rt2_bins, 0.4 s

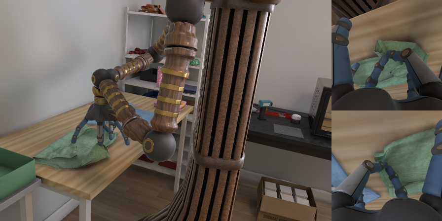R 428 -192 821, 0 0 -100, 95 32 0, 0, tips 0 -10 179, 137 0 165, 0 8 178, -137 0 165. L 394 72 871, -1 0 -100, -20 98 0, 0, tips 0 11 178, 116 0 177, 0 -6 174, -115 0 177. Base. Camera 54 1207 1427, 6 -95 -32, -99 -9 9

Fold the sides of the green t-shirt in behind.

0 130 127 132 128 128 128 255 128 144 118 121 128 133 128 106 112 134 128 133 141 126 138 128 128 116 255 128 128 128 128 128 128 128 128 128 128 128 128 128 128 128
